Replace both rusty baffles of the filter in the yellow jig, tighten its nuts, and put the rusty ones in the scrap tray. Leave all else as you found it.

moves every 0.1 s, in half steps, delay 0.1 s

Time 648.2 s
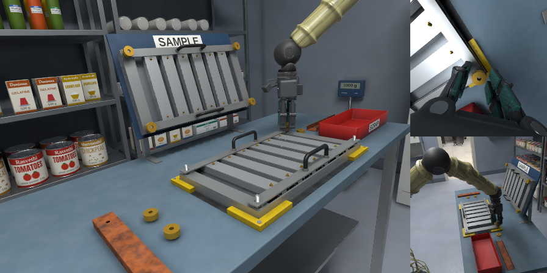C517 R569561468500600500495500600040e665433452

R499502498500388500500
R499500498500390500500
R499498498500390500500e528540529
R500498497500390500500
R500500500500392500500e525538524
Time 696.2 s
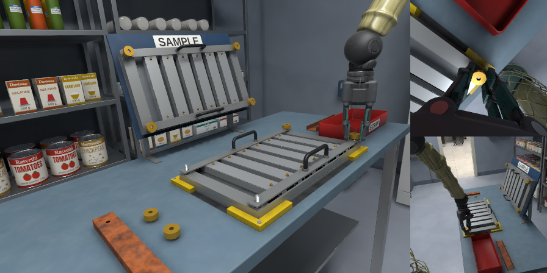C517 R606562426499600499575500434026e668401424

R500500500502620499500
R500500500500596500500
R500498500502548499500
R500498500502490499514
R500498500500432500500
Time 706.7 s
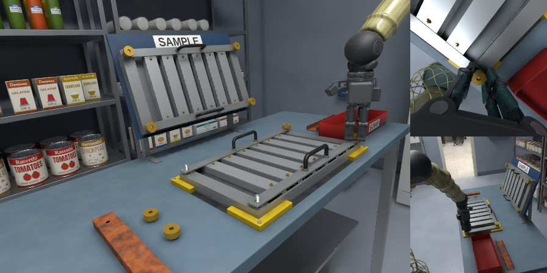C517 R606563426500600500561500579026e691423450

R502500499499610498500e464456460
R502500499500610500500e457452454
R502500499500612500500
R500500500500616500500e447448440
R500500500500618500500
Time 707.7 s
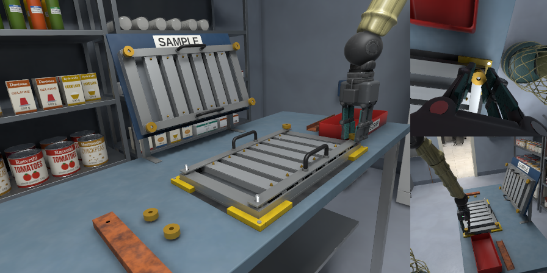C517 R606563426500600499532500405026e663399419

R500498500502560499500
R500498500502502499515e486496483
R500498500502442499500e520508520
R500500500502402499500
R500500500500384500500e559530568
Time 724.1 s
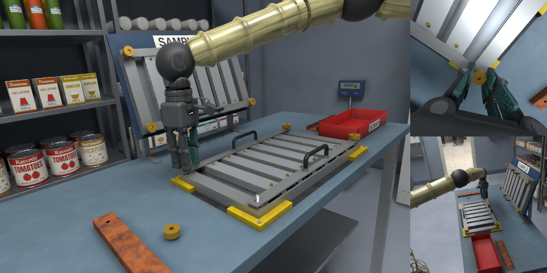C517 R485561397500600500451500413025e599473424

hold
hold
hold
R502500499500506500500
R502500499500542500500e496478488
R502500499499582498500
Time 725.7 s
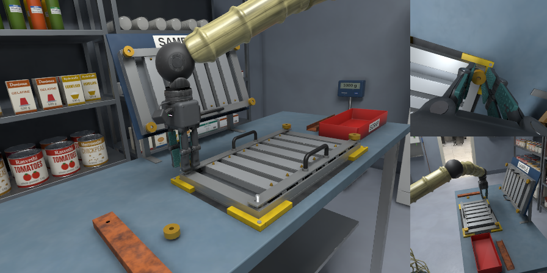C517 R485561397500600500451500587025e596458412

R502500499500610500500
R502500499498612501500
R502500499498612501500e491474467
R502500499499614498500
R502500499499614498500e490478463
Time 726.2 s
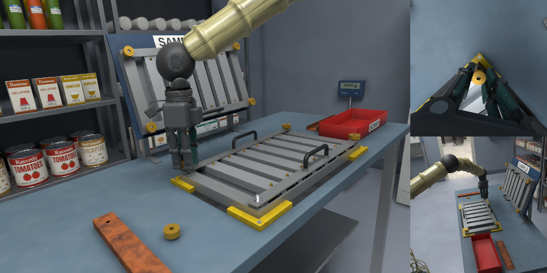C517 R485561397500600500550500586025e594451404

R502500499500616500500
R502500499500616500500
R502500499500616500500e490480455
R502500499498618501500
R502500499498620501500
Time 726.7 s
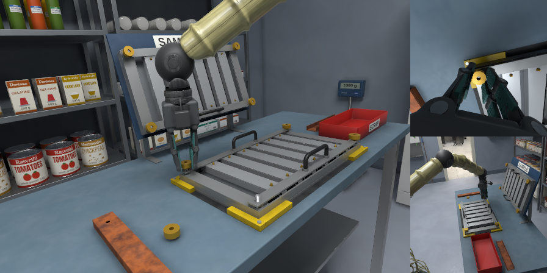C517 R485562397500600500600500496025e591446392

R502500499500620500500e486484446
R502500499500602500500
R500500500500554500500
R500500500502496499515
R502500499502438499500
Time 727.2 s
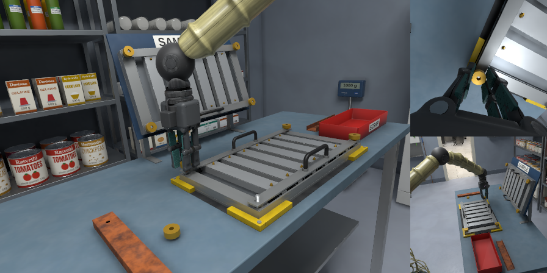C517 R485562397500600500578500438025e589443384

R502500499500398500500e512512548
R500500500500382500500
R498500501500380500500e513520555
R499500498500382500500
R502500499500384500500e512522548
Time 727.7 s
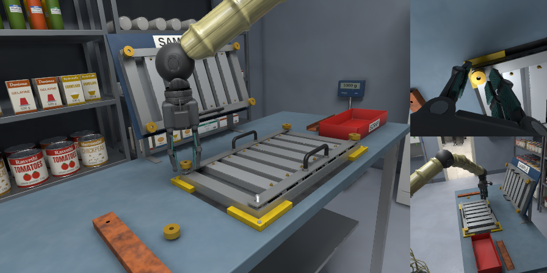C517 R485562396500600500594500535040e592447396

R500500500500386500500
R500500500502386499500e510526542
R499500498503386500500
R502500499500386500500
R502500499500388500500e511528539
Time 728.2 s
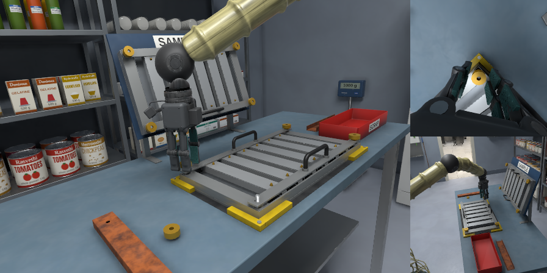C517 R485562396500600500515500599040e594454407

R500498500500390500500
R500500500500390500500
R499500498500390500500e508532531
R500500500500390500500e510540537
R501502502500390500500
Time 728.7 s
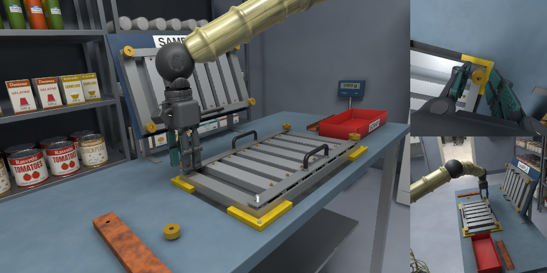C517 R485562396500600500423500564040e597462416

R500500500500392500500e505530524
R500500497502394499500
R499500498503394500500e504524516
R500500500500396500500
R500500500500396500500
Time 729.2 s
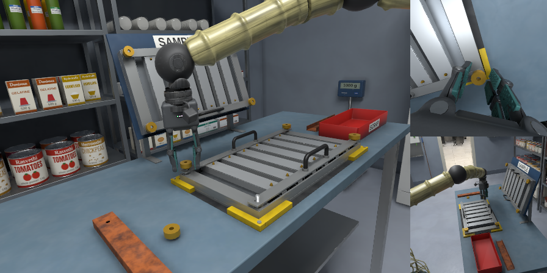C517 R485562397500600500405500470040e598469421

R502500499500396500500e503522515
R500500497500396500500
R500500500500418500500
R500500500500460500500
hold
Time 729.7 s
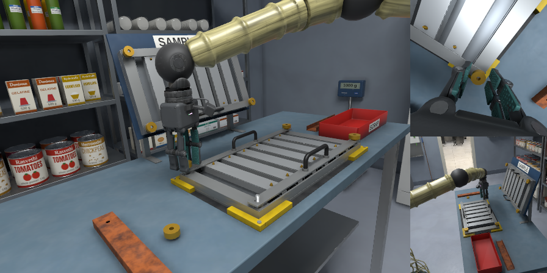C517 R485562397500600500451500413040e598473423

hold
R500500500500500500500
hold
R502500499
R502500499500502500481
R500500500500504500500
R500500500500526500500
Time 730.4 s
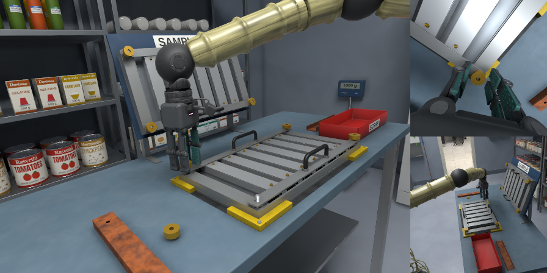C517 R485562397500600500451500413029e598473424

R502500499500566500500
R502500499500596500500
R502500499500604500494
R502500499500606500500e497478485
R502500499500608500500
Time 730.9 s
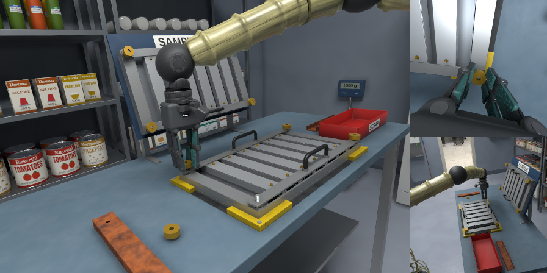C517 R485562397500600500406500466025e597467420

R502500499500610500500
R502500499500610500500e495474479
R502500499500610500500
R502500499500612500500e495476479
R502500499500612500500
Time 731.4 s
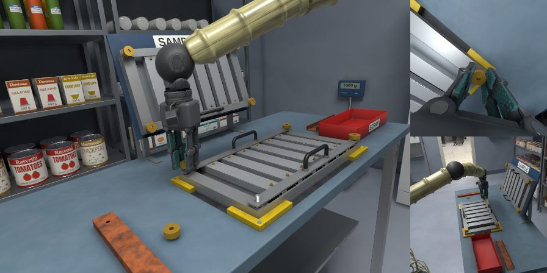C517 R485562397500600500421500561025e596460414

R502500499500610500500
R502500499500610500500
R502500499500612500500e493476470
R502500499500614500500
R502500499498614501500
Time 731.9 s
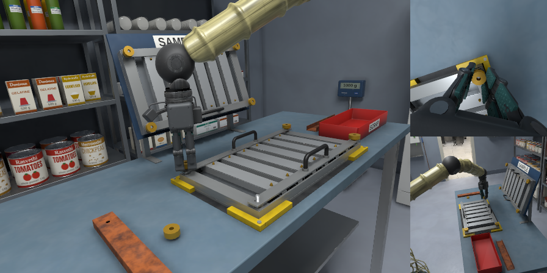C517 R485562397500600500513500599025e594453406

R502500499498614501500e490474463
R502498499500616500500
R502498499499616498500e490478458
R502498499500616500500
R502498499500618500500
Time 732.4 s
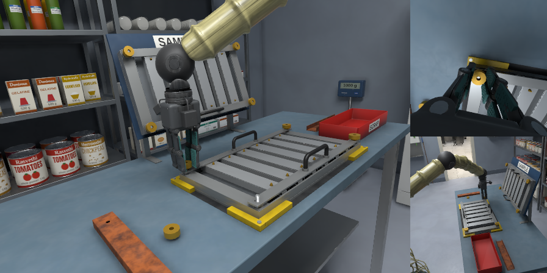C517 R485562397500600500593500537025e591447395

R502498499500618500500e487484451
R500498497500620500500
R502498499500616500500
R502498499500574500500
R502498499500520500515
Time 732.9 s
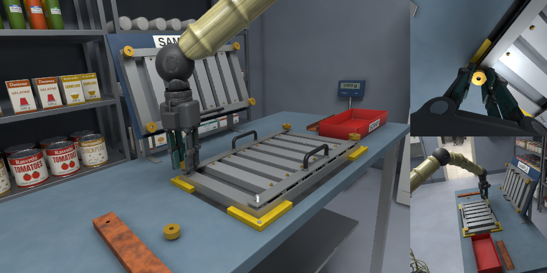C517 R485562397500600500578500437025e588443382

R500498500500458500500
R500498500500412500500e510510545
R499500498500388500500
R500500500500380500500e513518555
R502500499500380500500
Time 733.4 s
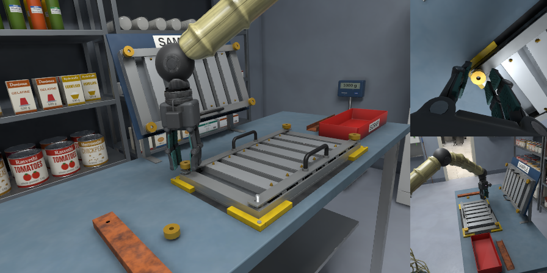C517 R485562397500600500600500493040e591446392

R500500500500384500500e513522549
R500500500501386502500
R500500500500386500500e511526546
R502500499502384499500
R500500500500384500500
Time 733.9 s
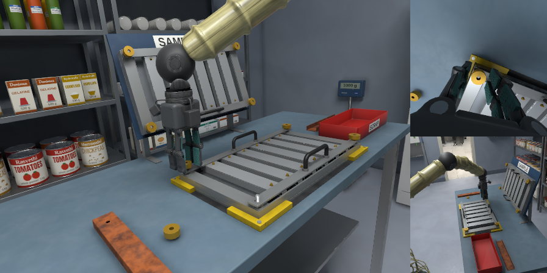C517 R485562397500600500553500585040e594452404

R500500497500386500500e509526536
R500500500500390500500
R500500500500392500500e508528531
R500500500500390500500
R499500498500390500500e509538536
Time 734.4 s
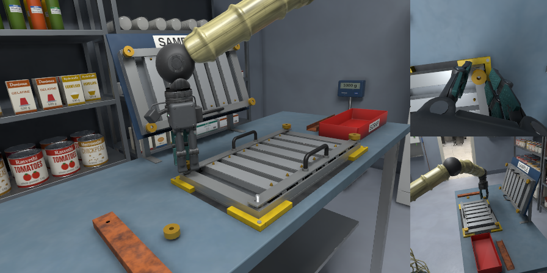C517 R485562397500600500453500588040e596459413

R502500499500392500500
R500502500501392502500e508532529
R500500500501392502500
R500500497502394499500
R500500497502394499500e504524516
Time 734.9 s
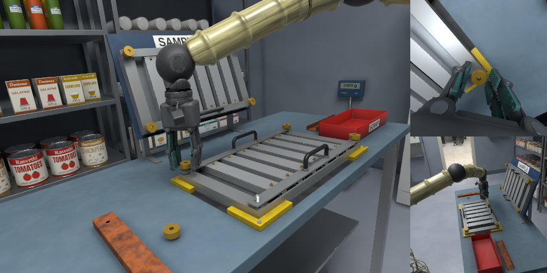C517 R485562397500600500400500507040e597467419

R500500500500394500500
R500500503500396500500
R500500500500396500500e502524513
R500500497500406500500
R500500500500444500500
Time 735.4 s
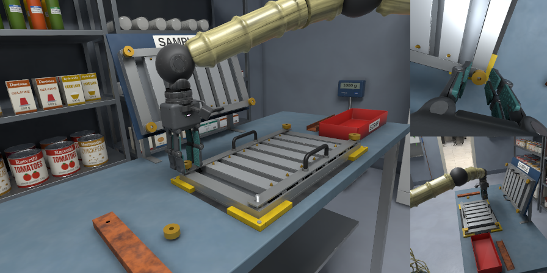C517 R485562397500600500438500422040e598473423

R502500499500480500500
hold
hold
R500500500500502500481
R500500500500510500500
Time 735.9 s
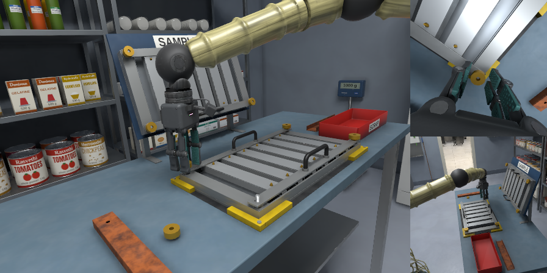C517 R485562396500600500451500413040e598473424

R500500500500546500500
R502500499500584500500
R502500499500602500500
R502500499500606500494
R502500499500608500500
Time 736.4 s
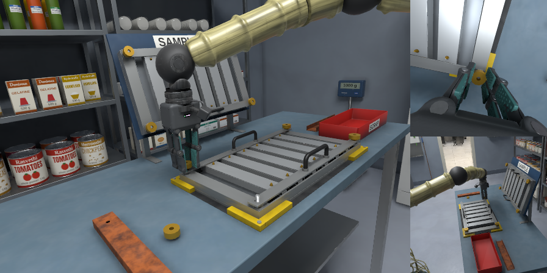C517 R485562397500600500410500457026e597467420

R502500499500610500500e494478482
R502500499500610500500
R502500499500610500500
R502500499500610500500e495476479
R502500499500610500500
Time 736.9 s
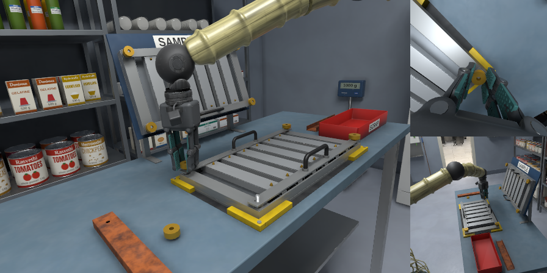C517 R485562397500600500416500554026e596461415

R502500499498610501500
R502498499498610501500
R502498499500610500500e492476471
R502498499499612498500
R502498499499614498500
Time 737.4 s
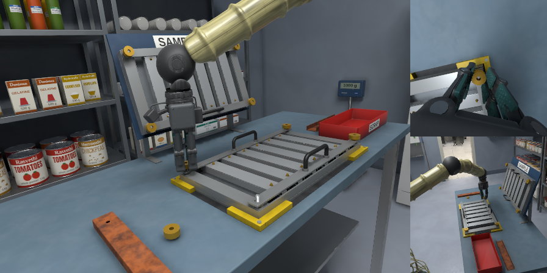C517 R485562397500600500502500600026e594454407

R502498499500614500500
R502498499500614500500e489476461
R502498499500616500500
R502498499500616500500
R502498499500616500500e487482455
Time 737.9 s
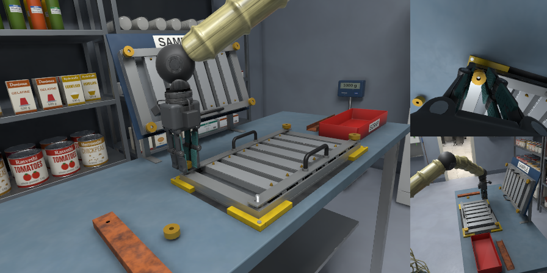C517 R485562397500600500588500547026e591447395

R502498499500618500500
R502498499498620501500
R502498499500622500500
R500498500500598500500e490490455
R500498500500550500500
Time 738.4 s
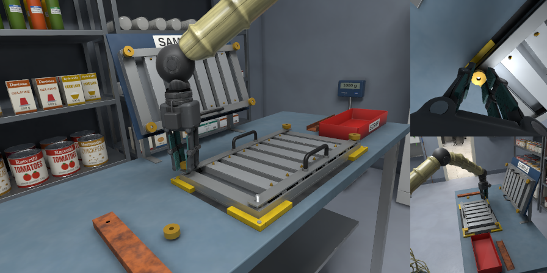C517 R485562397500600500582500443026e588444383

R500498500500490500515
R502498499500432500500
R502498499502396499500
R500500500502382499500e513516555
R500500500500380500500
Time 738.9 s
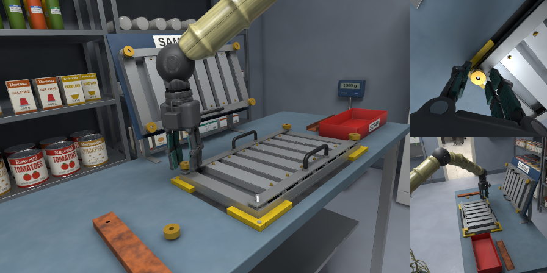C517 R486562396500600500598500482041e590445390

R500500500500382500500
R500500500500384500500e512524548
R499500498500386500500
R500502500500386500500
R502500499500386500500e509526543
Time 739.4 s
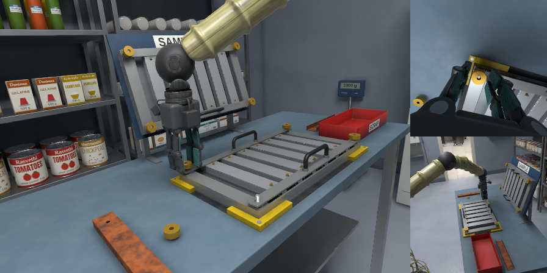C517 R485562396500600500561500579041e593451402

R500498500500386500500
R500500500502388499500
R499500498502390499500e508528531
R500500497500390500500
R501500502500390500500
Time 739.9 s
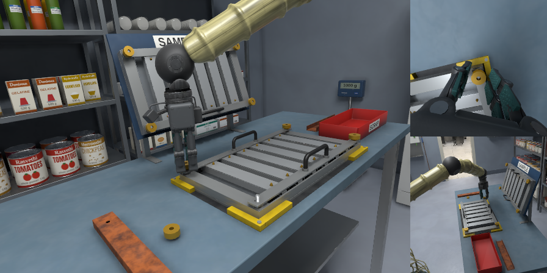C517 R485562396500600500463500593041e595458412

R502500499500390500500e509536536
R500502497500390500500
R500502500500390500500e507532527
R500500500500392500500
R500498500500392500500e506526518
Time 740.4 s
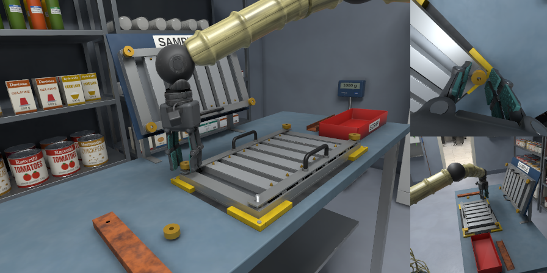C517 R485562397500600500401500516041e597466419

R500500500500392500500
R500500500500394500500e504524516
R500500497501396502500
R502500499501396502500e503522515
R500500500500426500500
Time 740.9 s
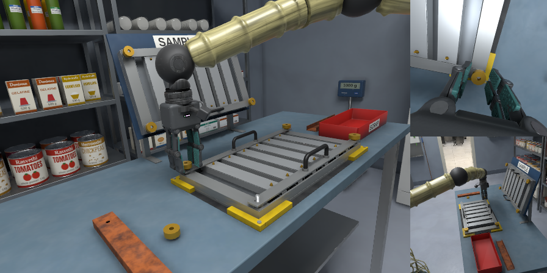C517 R485562396500600500432500427041e598472423

R500500500500468500500
R500500500
hold
R500500500500502500481
hold
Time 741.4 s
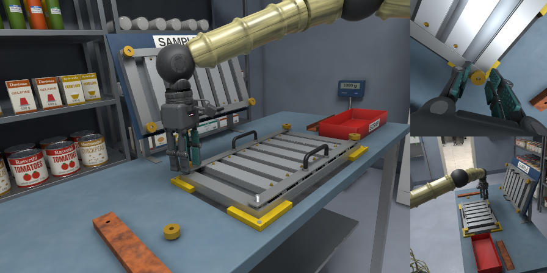C517 R485562397500600500451500413040e599473424

R500500500500504500500
R500500500500534500500e496480488
R500500500500576500500
R500500500500600500492e497476485
R500500500500604500500
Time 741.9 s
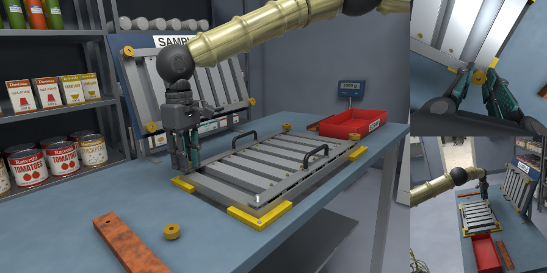C517 R485562397500600500423500436027e598469421

R500500500500606500500
R502500499500608500500e496478484
R502500499500608500500
R502500499500610500500
R502500499500610500500
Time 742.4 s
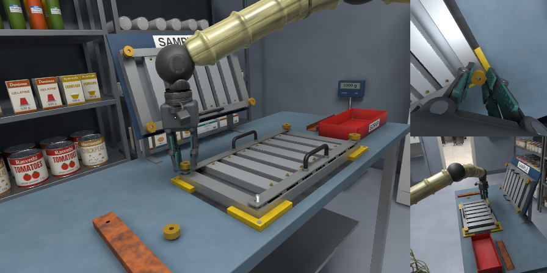C517 R485562397500600500404500530027e596462416

R502500499500610500500e495478479
R502500499500610500500
R502500499498610501500
R502500499498610501500
R502500499500610500500e492474469
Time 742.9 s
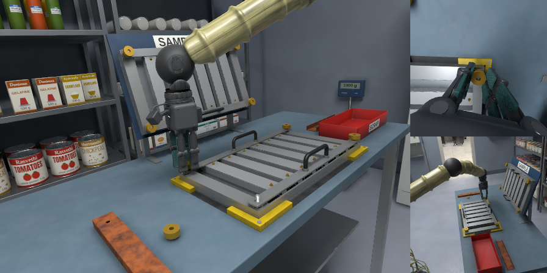C517 R485562397499600500476500597027e595455409

R502500499499612498500
R502498499499614498500
R502498499499616498500e491476460
R500498497500616500500
R500498497500614500500
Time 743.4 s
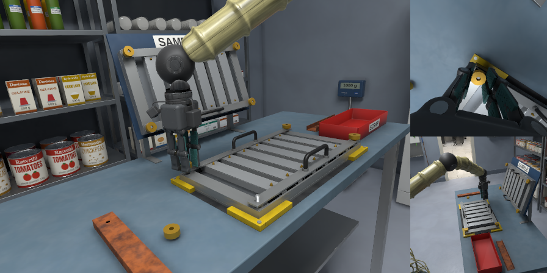C517 R485563397500600500572500569027e592449398

R500498497500616500500e489480454
R500498497500618500500
R502498499500620500500
R500498497500620500500e489484447
R500498497500608500500
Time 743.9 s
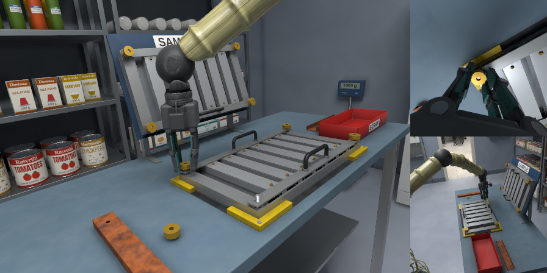C517 R485563397500600500595500468027e589444385

R499498498500564500500
R499498498500510500513
R499498498500448500500
R502498499500402500500
R501500502502384499500e514514557
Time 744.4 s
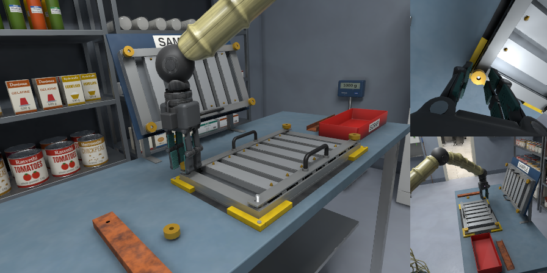C517 R485562396500600500590500456040e589444386

R500500500502382499500
R500500500500382500500
R500500500500384500500
R500500500500384500500e513524549
R500500500500384500500
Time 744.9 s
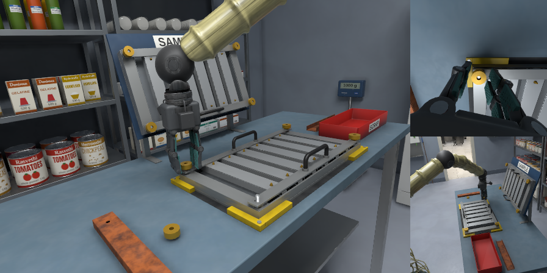C517 R485562396500600500581500559040e592449399

R501502502500386500500
R499498498500386500500e509526540
R500500497500388500500
R500500500500390500500
R502502499500390500500e508528531
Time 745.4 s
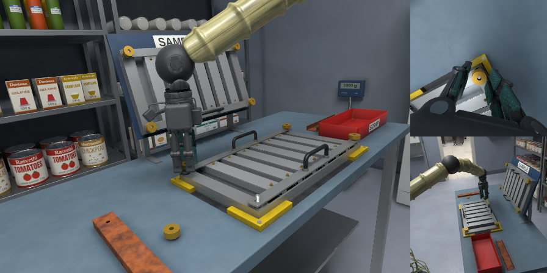C517 R485562397500600500488500599040e595456409

R502500499500392500500
R500500500500390500500e509536536
R500500500500390500500e509538536
R500502500501390502500
R500500500501390502500e506526523
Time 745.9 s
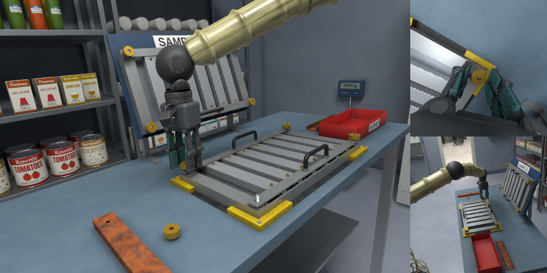C517 R485563397500600500409500542040e597464418

R500498497502390499500
R502500499502394499500e504526516
R500500500500396500500
R500500500500396500500
R499500498500394500500e502524513
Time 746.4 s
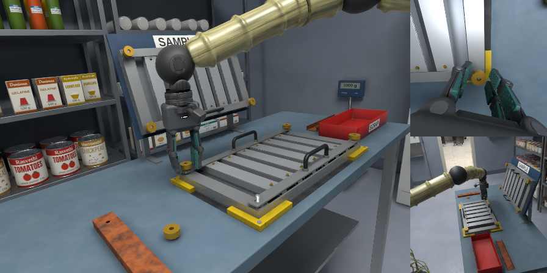C517 R485562397500600500416500446040e598470422

R500500497500414500500
R500500500500456500500
hold
hold
R500500500500502500481
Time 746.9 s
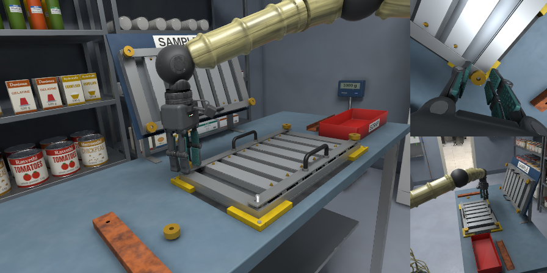C517 R485562396500600500451500413040e598473423

R500500500500510500500
R500500500500546500500
R500498497500584500500
R502498499500602500500
R502498499500606500493
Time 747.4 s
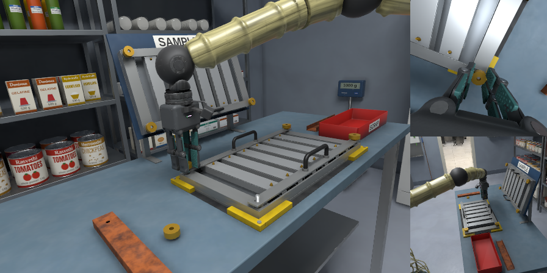C517 R485563397500600500420500441026e598469421

R502498499500606500504
R502498499500608500500e496474481
R502498499500610500500
R502498499500610500500e495476479
R502498499500610500500
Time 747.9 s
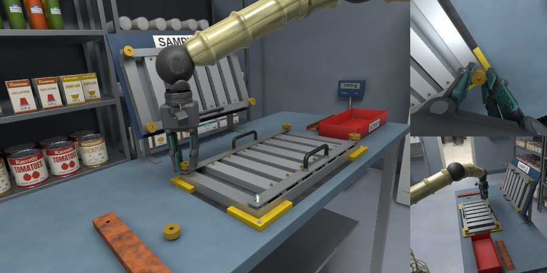C517 R485563397500600500407500536026e596462415

R502498499500610500500
R502498499500610500500e493474473
R502498499500610500500
R502498499500610500500
R502498499500612500500e491474467
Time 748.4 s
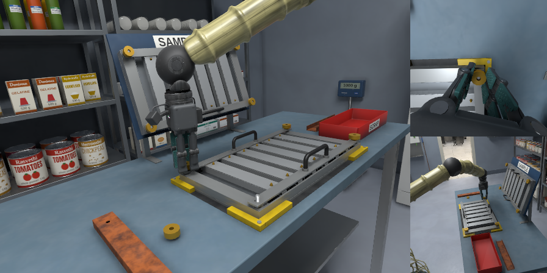C517 R485563397500600500482500598026e594455407

R502498499500614500500
R502498499500614500500
R502498499500614500500e491476460
R502498499500614500500
R502498499500614500500
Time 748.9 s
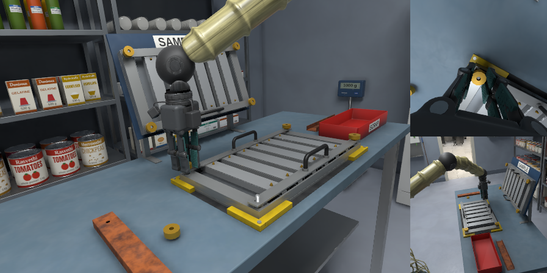C517 R485563397500600500576500565026e592449397

R502498499498618501500
R502498499500620500500e488482452
R502498499500620500500
R502498499500620500500
R502498499500598500500
